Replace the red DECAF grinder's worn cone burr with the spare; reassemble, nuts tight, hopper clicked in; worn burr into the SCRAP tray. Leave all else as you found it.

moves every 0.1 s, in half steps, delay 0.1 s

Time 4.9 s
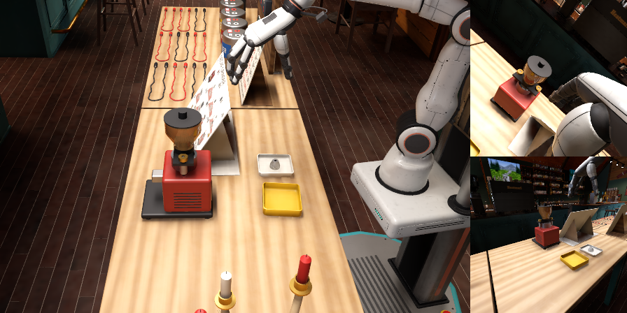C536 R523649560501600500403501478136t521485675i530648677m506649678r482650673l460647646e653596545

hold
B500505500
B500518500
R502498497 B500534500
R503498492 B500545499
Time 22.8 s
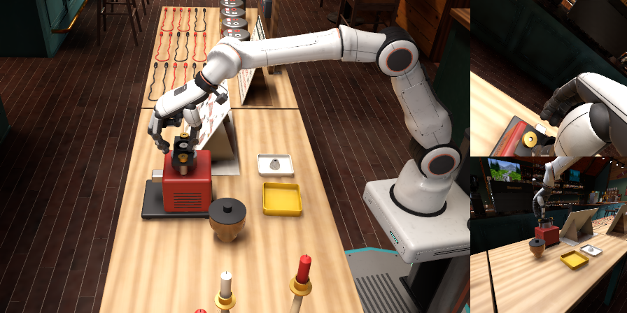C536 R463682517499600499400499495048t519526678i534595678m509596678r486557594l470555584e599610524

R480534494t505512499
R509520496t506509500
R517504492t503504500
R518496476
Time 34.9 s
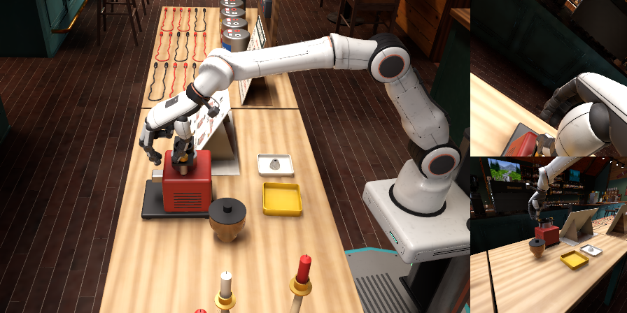C536 R461688509499600500400499494026t524548674i533595678m509595677r486557594l470555584e597612521

R507502545t494484503
R498500548t487483503
R509486541t485481503
R526472530t480482503
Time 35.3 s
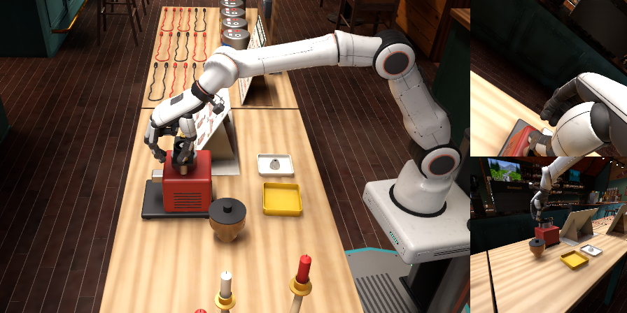C536 R463687513500600499400499495030t540544675i533595678m509595677r486557594l470555584e599611523

R489474521t475481503
R433494501t484498499
R437520491t498509499
R476534492t504511499
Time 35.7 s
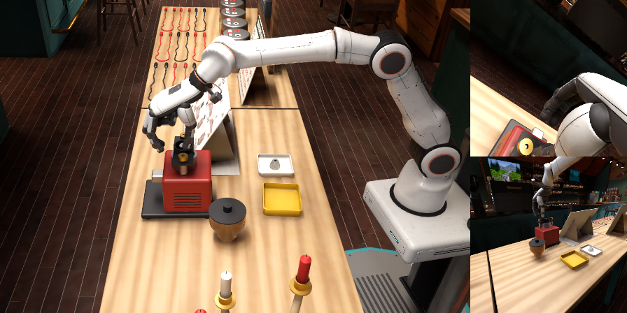C536 R458683517500600500400500495048t517526678i533595678m509595677r486557594l470555584e595614524

R508522495t506508499
R517510492
R518498478t501502500
R518500464
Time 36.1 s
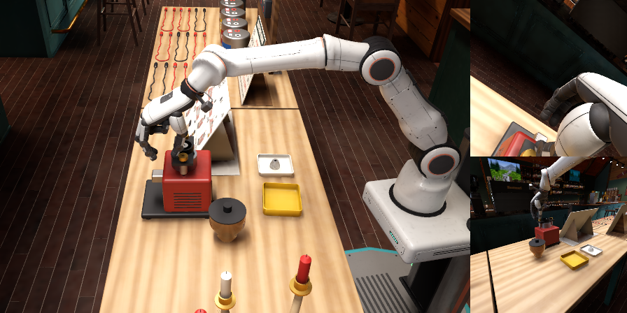C536 R456688515500600500400500494035t520539676i533595678m509595677r486557594l470555584e593615523

R525500468t504496501
R536502485t504492502
R534502510t503489502
R525502532t499485503
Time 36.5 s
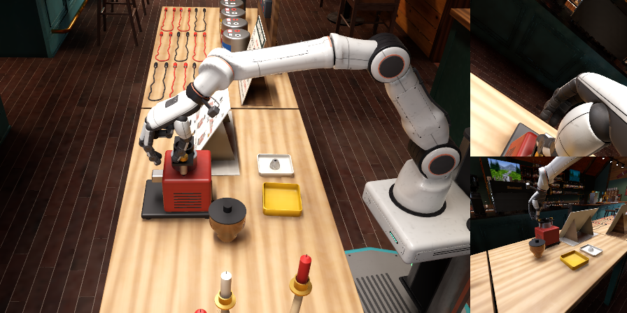C536 R461687509499600500400499494026t524548674i533595678m509595677r486557594l470555584e597612521

R507502545t494485503
R496502547t488483503
R508488540t486482503
R524472529t477483502
